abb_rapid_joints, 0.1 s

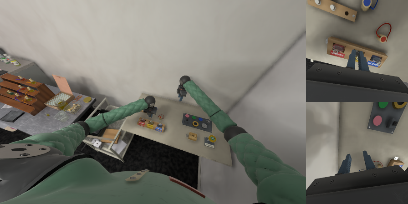R joints 45 19 -50 78 43 -97 -68, 864 -88 171, 0 0 -100, -95 -31 0, 36. L joints 28 36 -53 106 43 -94 51, 641 157 102, 0 0 -100, -1 -100 0, 10. Torso joints 945. Base. Camera 141 18 905, 64 15 -76, 22 -98 0
T_ROB_R: MoveAbsJ [44.9,18.6,-49.5,77.6,43.2,-97.4,-68.0], vmax, fine, tool0;
T_ROB_R: g_MoveTo 36.2;
T_ROB_L: MoveAbsJ [27.7,35.7,-52.9,106.2,42.7,-93.8,51.3], vmax, fine, tool0;
T_ROB_L: g_MoveTo 10.1;
Set_torso [945.3];
Set_base [0.0,0.0,0.0];

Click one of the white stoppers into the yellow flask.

T_ROB_R: MoveAbsJ [44.9,18.6,-49.6,77.6,43.1,-97.3,-68.0], vmax, fine, tool0;
T_ROB_L: MoveAbsJ [26.8,35.6,-53.2,108.8,42.2,-95.2,53.3], vmax, fine, tool0;
T_ROB_L: g_MoveTo 0.0;
